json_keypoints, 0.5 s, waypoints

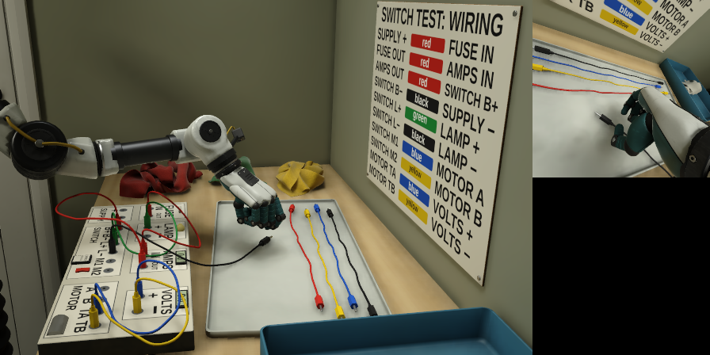R 518 -602 44, 7 3 -100, 35 -94 0, 10, tips 18 29 107, 18 65 108, 6 44 74, -10 41 66, -21 39 60. Base. Camera -197 -1374 503, 66 69 -31, 72 -69 0
{"arm": {"points": [509.5, -606.1, 163.6, 513.2, -588.2, 44.0, 523.7, -616.5, 43.9], "thumb": [17.6, 29.1, 106.6], "index": [17.7, 65.1, 108.1], "middle": [6.2, 43.5, 74.4], "ring": [-9.6, 40.5, 65.6], "little": [-21.3, 39.0, 59.6]}, "base": [0.0, 0.0, 0.000]}

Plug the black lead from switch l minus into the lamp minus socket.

{"arm": {"points": [511.1, -605.1, 119.3, 516.7, -587.8, -0.3, 524.6, -617.1, -0.3], "thumb": [17.8, 29.2, 106.6], "index": [17.7, 65.5, 108.0], "middle": [6.2, 43.5, 74.3], "ring": [-9.6, 40.6, 65.7], "little": [-21.0, 39.8, 59.0]}, "base": [0.1, 0.0, 0.000]}
